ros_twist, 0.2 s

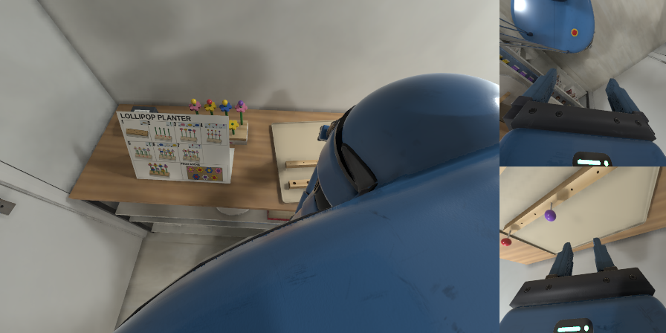R 306 -571 168, 34 -40 -85, 77 64 1, 40. L 137 215 44, 0 0 -100, 0 100 0, 94. Base. Camera 84 -38 794, 41 -29 -87, -58 -82 0

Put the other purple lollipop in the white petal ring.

right_twist: {linear: {x: -0.146, y: -0.107, z: -0.100}, angular: {x: -0.07, y: -0.01, z: -0.64}}
right_gripper: {position: 0.040}
left_twist: {linear: {x: 0.000, y: 0.000, z: 0.000}, angular: {x: 0.00, y: 0.00, z: 0.00}}
left_gripper: {position: 0.094}
cmd_vel: {linear: {x: 0.000, y: 0.000}, angular: {z: 0.00}}
